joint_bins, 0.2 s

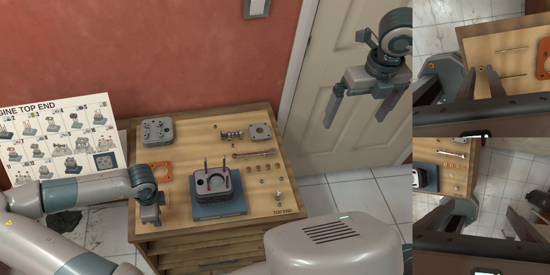R joints 135 50 -102 115 -54 98 -115, 454 -258 384, 0 0 -100, 0 -100 0, 128. L joints 105 62 -123 138 -100 72 -14, 404 303 41, 0 0 -100, 100 0 0, 28. Torso joints 632. Base. Camera -5 151 1017, 59 -4 -81, -12 -99 -4

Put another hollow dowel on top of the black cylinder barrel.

127 128 128 129 127 127 129 255 125 127 125 127 123 125 130 55 131 128 128 128
